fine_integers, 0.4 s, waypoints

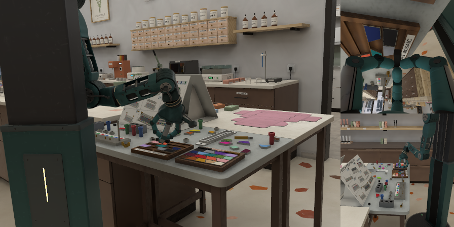R 145 -281 63, 18 41 -90, -63 75 22, 8, tips 0 -15 137, 13 7 137, -6 4 132. Base. Camera -947 -469 362, 97 13 -18, 13 -99 -5
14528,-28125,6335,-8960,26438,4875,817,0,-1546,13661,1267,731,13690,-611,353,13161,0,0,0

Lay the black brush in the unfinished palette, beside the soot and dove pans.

13692,-28647,3228,-7383,26869,4532,0,0,-1010,13298,573,135,13176,-614,343,13143,-10,2,2
